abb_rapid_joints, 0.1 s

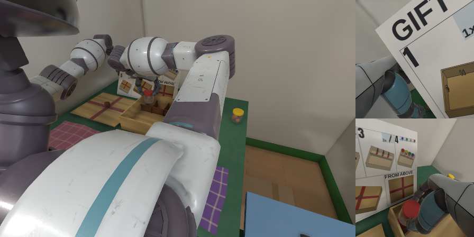R joints 132 6 -102 87 -113 101 -41, 796 129 918, 16 9 -98, 55 -83 1, 45, tips 23 24 153, 30 92 155, 6 85 154. L joints 108 26 -30 32 41 -65 -8, 1069 461 898, 1 1 -100, -100 0 -1, 75, tips 21 -10 153, 30 -106 155, 6 -106 154. Torso joints 340. Base. Camera 28 -269 1376, 77 23 -60, 29 -96 1
T_ROB_R: MoveAbsJ [132.1,6.0,-102.4,87.3,-113.3,100.6,-40.6], vmax, fine, tool0;
T_ROB_R: g_MoveTo 44.7;
T_ROB_R: Set_thumb [23.0,23.7,153.3];
T_ROB_R: Set_index [29.9,92.1,154.7];
T_ROB_R: Set_middle [5.8,85.5,154.3];
T_ROB_L: MoveAbsJ [107.6,25.8,-30.2,32.5,41.1,-64.8,-8.3], vmax, fine, tool0;
T_ROB_L: g_MoveTo 75.0;
T_ROB_L: Set_thumb [20.8,-10.5,153.0];
T_ROB_L: Set_index [29.8,-105.8,154.8];
T_ROB_L: Set_middle [5.9,-105.9,154.4];
Set_torso [339.6];
Set_base [0.0,0.0,0.0];

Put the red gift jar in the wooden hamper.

T_ROB_R: MoveAbsJ [131.9,6.1,-102.5,87.4,-113.5,100.5,-40.4], vmax, fine, tool0;
T_ROB_R: g_MoveTo 29.8;
T_ROB_R: Set_thumb [23.0,41.7,150.3];
T_ROB_R: Set_index [29.1,80.4,152.8];
T_ROB_R: Set_middle [5.6,80.7,152.4];
T_ROB_L: MoveAbsJ [107.6,25.8,-30.2,32.6,41.1,-64.8,-8.2], vmax, fine, tool0;
T_ROB_L: g_MoveTo 75.2;
T_ROB_L: Set_thumb [20.9,-11.0,153.0];
T_ROB_L: Set_index [29.8,-105.2,154.8];
T_ROB_L: Set_middle [5.7,-105.5,154.4];
Set_base [0.1,0.1,0.0];
